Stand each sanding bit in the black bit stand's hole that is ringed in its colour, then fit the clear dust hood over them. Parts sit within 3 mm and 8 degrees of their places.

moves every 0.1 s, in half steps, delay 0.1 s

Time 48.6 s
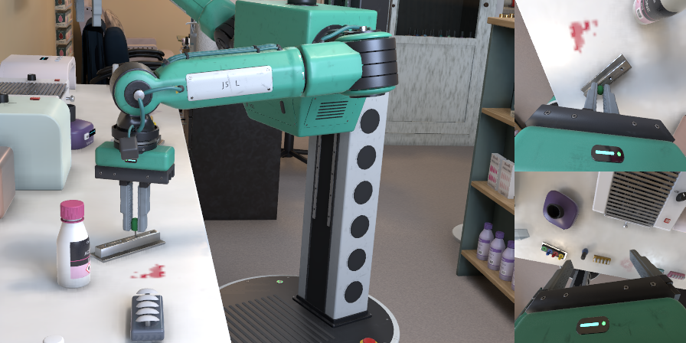C516 R397539702501600500446501584110e420499791 L459599504500600500401500511012e546533534

hold
L502498500500500500500
hold
hold
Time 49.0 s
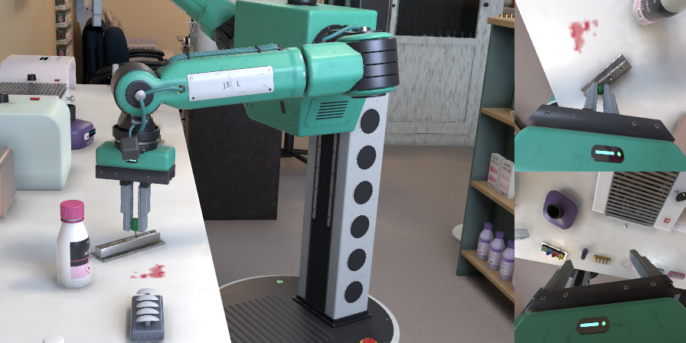C516 R397539702501600500446501584110e420499791 L459599504499600500401499511012e547533534

L502480502
L501460504
L499434520e501472504
L498420541498500500500e505462505
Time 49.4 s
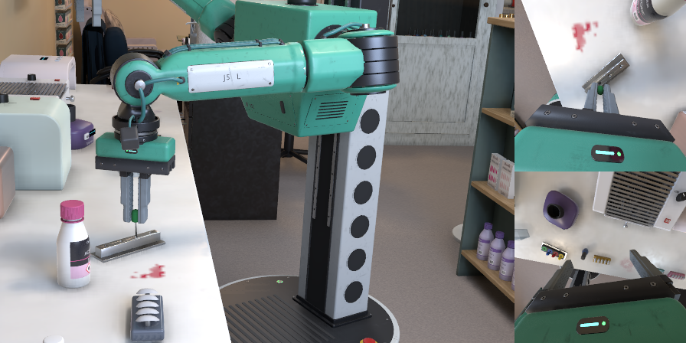C516 R397539702501600500446501584110e420499791 L459594504499600500401499511012e547532534

L495422563
L493436580
L491458596
L490476604500500500500
